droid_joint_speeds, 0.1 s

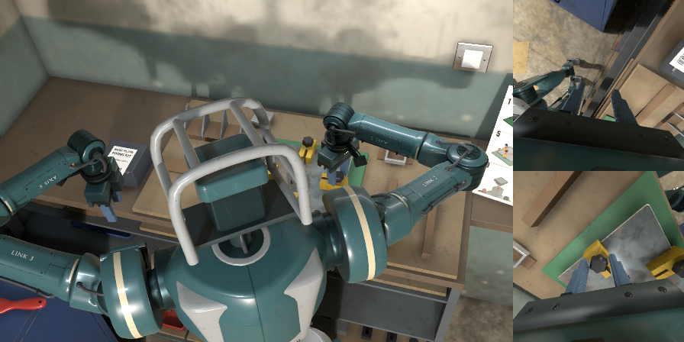R joints 65 67 -70 116 -100 92 -165, 398 -299 103, 0 0 -100, -54 84 0, 38. L joints 130 63 -122 123 -73 85 128, 366 265 221, 0 0 -100, 96 -27 0, 48. Torso joints 485. Base. Camera -535 24 1280, 65 -8 -76, -22 -97 -9

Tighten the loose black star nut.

[0.00, 0.00, 0.00, 0.00, 0.00, 0.00, 0.00, 0.65, 0.00, 0.00, 0.00, 0.00, 0.00, 0.00, 0.00, 0.56, 0.000, 0.000, 0.000, 0.00]
